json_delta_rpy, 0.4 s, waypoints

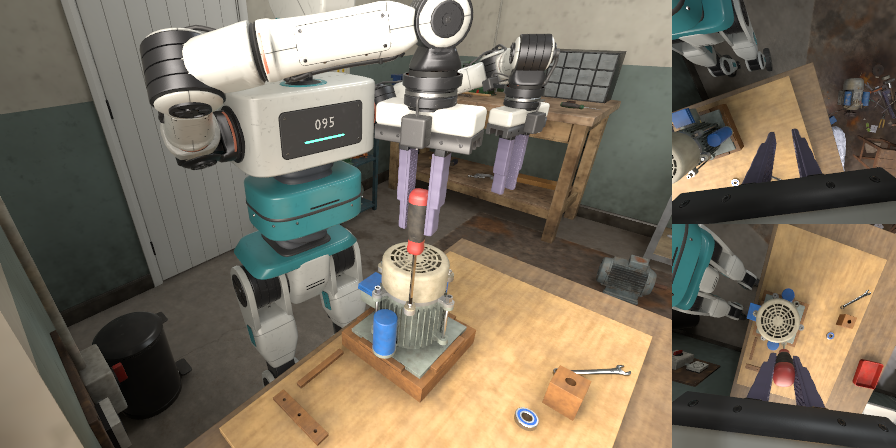R 481 -57 331, 0 0 -100, 94 33 0, 29. L 400 289 270, 0 0 -100, 0 100 0, 30. Base. Camera 808 -420 597, -73 49 -49, 57 82 -2

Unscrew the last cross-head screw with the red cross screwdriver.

{"right": {"position": {"x": -0.4, "y": -1.9, "z": -0.9}, "rotation": {"roll": 0.1, "pitch": 0.1, "yaw": 48.8}, "grip": 0.00}, "left": {"position": {"x": 0.3, "y": -0.9, "z": 0.4}, "rotation": {"roll": -0.2, "pitch": -0.1, "yaw": -0.2}}, "base": {"forward": 0.3, "left": 0.0, "turn_left": 0.0}}
